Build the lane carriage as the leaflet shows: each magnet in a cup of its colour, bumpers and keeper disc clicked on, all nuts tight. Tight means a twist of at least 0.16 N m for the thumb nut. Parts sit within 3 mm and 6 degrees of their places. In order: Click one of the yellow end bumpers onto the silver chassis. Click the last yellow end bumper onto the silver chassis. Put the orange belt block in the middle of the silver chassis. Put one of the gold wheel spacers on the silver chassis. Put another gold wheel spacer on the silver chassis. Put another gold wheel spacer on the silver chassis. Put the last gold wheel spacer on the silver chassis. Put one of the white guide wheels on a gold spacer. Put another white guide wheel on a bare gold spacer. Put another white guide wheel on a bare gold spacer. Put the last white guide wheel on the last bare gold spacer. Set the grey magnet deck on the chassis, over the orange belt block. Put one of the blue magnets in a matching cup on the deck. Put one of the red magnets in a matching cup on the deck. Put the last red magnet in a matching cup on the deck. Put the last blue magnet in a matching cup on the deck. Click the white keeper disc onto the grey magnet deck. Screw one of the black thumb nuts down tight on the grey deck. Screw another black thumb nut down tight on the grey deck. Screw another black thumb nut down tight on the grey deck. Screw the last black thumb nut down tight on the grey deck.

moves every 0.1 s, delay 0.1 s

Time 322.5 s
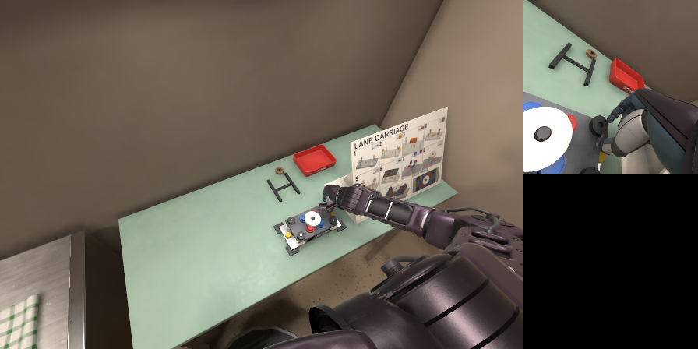C553 R552677354500600500490500599017t511518605i513560605m506537562r491534555l482532549e588596285

R477499491t502501500
R491499487
R513500490
R526500499
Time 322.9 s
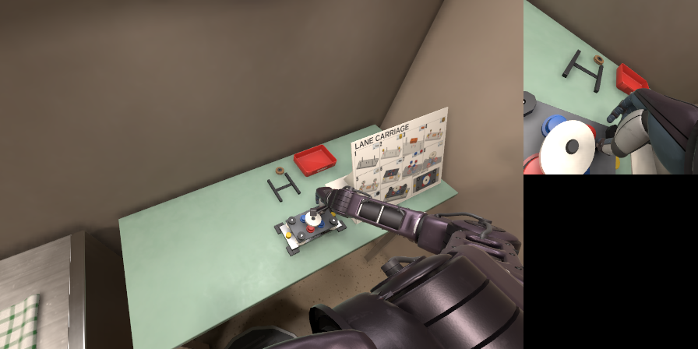C553 R549677350500600500489500599017t513519605i513560605m506537562r491534555l482532549e589598283

R521500508
R507500512
R485499508
R473499501
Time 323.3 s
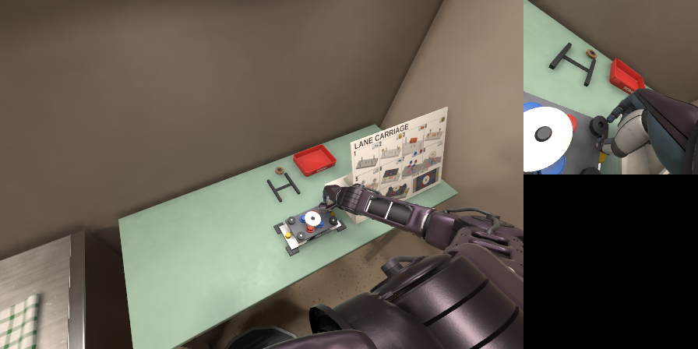C553 R552677354500600500489500599017t511518605i513560605m506537562r491534555l482532549e588597285

R477499491
R491499487
R513500490
R526500499
